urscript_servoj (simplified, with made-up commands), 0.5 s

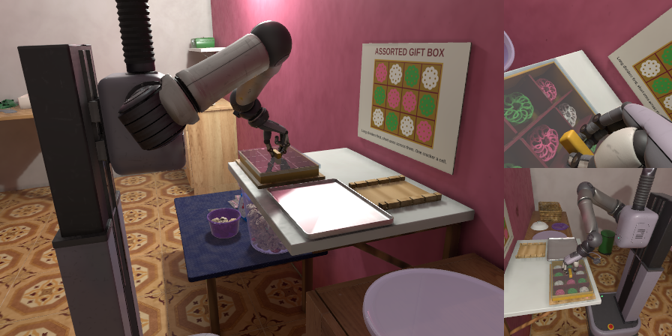R joints 119 -7 65 105 72 69 -65, 403 173 56, 4 -1 -100, 100 7 4, 9, tips 13 27 104, 19 48 105, 6 48 105, -8 36 47. Torso joints 700. Base. Camera 102 -879 382, 20 93 -32, 97 -22 -4
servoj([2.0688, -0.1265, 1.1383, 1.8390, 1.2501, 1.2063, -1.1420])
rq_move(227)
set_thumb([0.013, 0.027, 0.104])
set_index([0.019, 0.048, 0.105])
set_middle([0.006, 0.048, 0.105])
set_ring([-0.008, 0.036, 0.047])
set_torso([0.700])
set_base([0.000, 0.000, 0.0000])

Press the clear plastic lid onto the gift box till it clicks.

servoj([2.0716, -0.1226, 1.1406, 1.8432, 1.2594, 1.2054, -1.1469])
rq_move(255)
set_thumb([0.014, 0.042, 0.099])
set_index([0.019, 0.042, 0.102])
set_middle([0.005, 0.041, 0.102])
set_torso([0.699])
set_base([0.000, 0.000, -0.0002])
